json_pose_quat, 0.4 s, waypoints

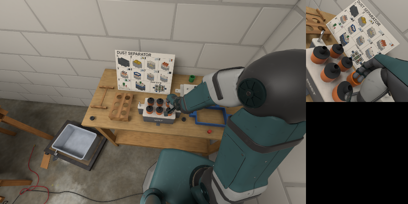R 392 233 162, 0 0 -100, 84 54 0, 38, tips 15 21 124, 21 74 125, 4 74 125. Base. Head 21 58. Camera 4 198 826, 49 19 -85, 35 -94 0
{"arm": {"position": [0.392, 0.233, 0.162], "rotation": [0.000, -0.480, -0.878, -0.001], "gripper": 0.038, "thumb": [0.015, 0.021, 0.124], "index": [0.021, 0.074, 0.125], "middle": [0.004, 0.074, 0.125]}, "base": [0.000, 0.000, 0.000], "head": [0.360, 1.017]}

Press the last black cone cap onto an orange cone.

{"arm": {"position": [0.426, 0.152, 0.182], "rotation": [-0.001, -0.570, -0.822, 0.000], "gripper": 0.041, "thumb": [0.016, 0.019, 0.124], "index": [0.021, 0.075, 0.125], "middle": [0.004, 0.075, 0.125]}, "base": [0.000, 0.000, 0.001]}
